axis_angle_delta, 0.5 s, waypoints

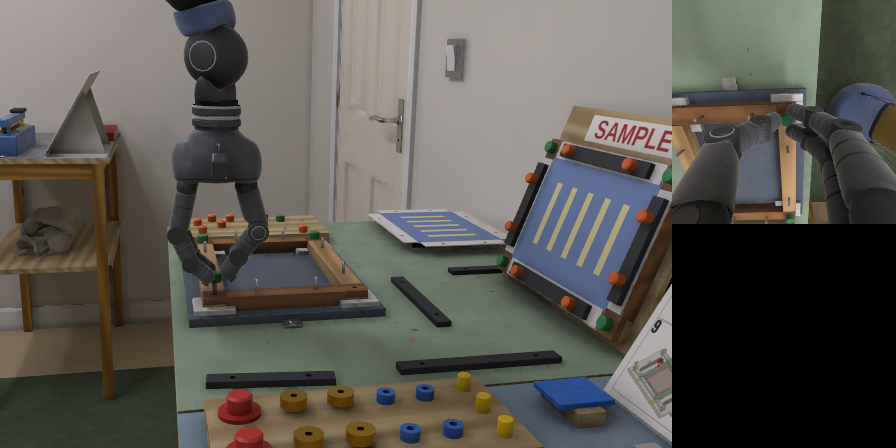R 740 -192 72, 0 0 -100, -99 -12 0, 5, tips 0 -15 177, 15 13 178, -15 13 178. Base. Camera 868 -1082 339, 3 97 -23, 100 -2 3

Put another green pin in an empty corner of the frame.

position: 0.0 0.2 -0.6; rotation: 0.53 0.77 -0.35 0.3; gripper: 0.0; thumb: 0.0 0.3 -0.1; index: 0.0 -0.3 0.0; middle: 0.0 -0.2 0.0
base: 0.0 0.0 0.0
